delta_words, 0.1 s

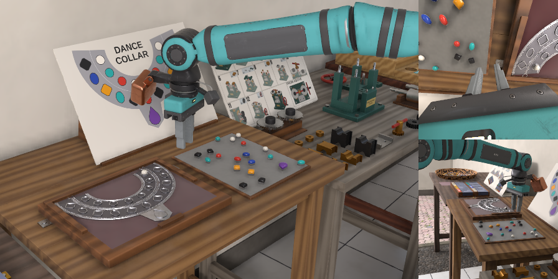R -54 562 1181, -1 100 0, -46 0 -89, 26. Camera 1450, 0 43 90, 100 -1 0

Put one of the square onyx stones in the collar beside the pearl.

R right 28 down 19 away 28 tipaway 0
